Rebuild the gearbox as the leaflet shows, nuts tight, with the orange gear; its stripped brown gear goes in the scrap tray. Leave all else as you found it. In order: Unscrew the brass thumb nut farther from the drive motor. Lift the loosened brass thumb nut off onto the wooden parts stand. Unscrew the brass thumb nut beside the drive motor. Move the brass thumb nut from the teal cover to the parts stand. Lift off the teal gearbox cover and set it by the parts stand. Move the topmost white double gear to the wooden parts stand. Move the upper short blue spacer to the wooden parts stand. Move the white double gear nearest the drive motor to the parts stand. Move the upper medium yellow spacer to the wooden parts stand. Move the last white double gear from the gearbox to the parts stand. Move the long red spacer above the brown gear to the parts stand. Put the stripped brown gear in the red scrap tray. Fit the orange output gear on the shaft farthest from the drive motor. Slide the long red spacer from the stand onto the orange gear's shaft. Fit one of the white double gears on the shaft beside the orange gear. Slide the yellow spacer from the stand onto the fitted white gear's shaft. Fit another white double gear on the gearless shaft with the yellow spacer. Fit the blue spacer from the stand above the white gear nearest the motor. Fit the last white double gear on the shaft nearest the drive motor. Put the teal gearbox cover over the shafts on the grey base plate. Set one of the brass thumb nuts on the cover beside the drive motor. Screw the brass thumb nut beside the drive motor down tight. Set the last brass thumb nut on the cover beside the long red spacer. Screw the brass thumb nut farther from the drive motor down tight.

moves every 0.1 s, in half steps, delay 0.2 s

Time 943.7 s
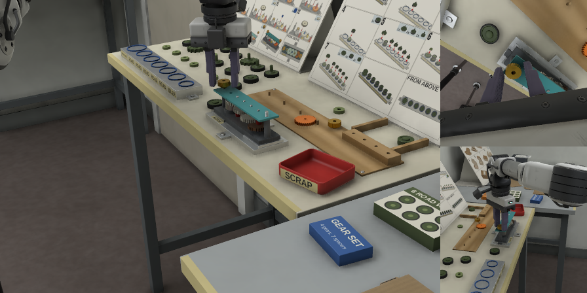C526 R495611551500600500595500468034e412545586

R500500500500608500500
R500500500500608500500
R500500500500608500500
R500500500500608500500
R500500500500608500500
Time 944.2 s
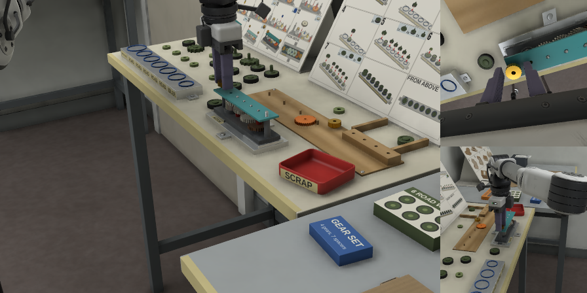C526 R495611551500600500525500403034e412550587

R500500500500608500500e503524503
R500500500500608500500
R500500500500608498500
R500500500500608498500
R500500500500608500500
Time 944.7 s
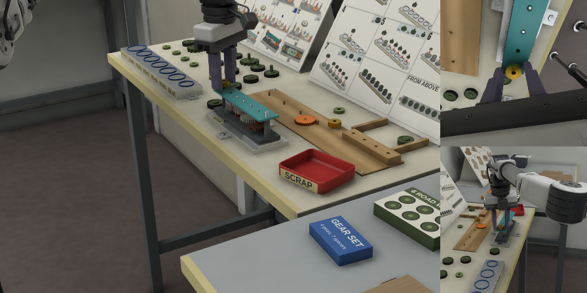C526 R495611551500600500433500426034e412555588

R500500500500608500500
R500500500500608500500
R500500500500608500500
R500500500500608500500
R500500500500608498500
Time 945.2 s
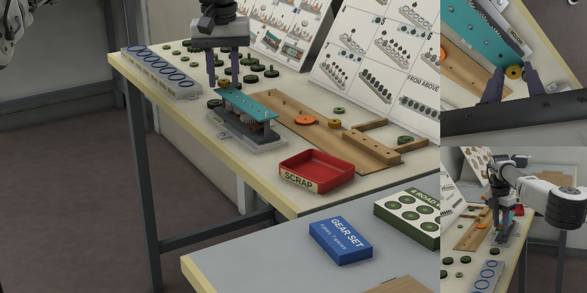C526 R495611551500600500401500516034e412558588

R500500500500608498500
R500500500502608500500
R500500500502608500500
R500500500500602500481
R500500500500566500500
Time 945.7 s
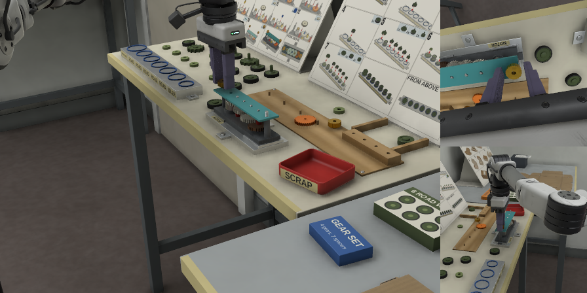C526 R495611551500600500468500595034e413561588

R500500500500526500500
hold
R500500500500494500500
R500500500500456500500e500502500
R500500500500416500500
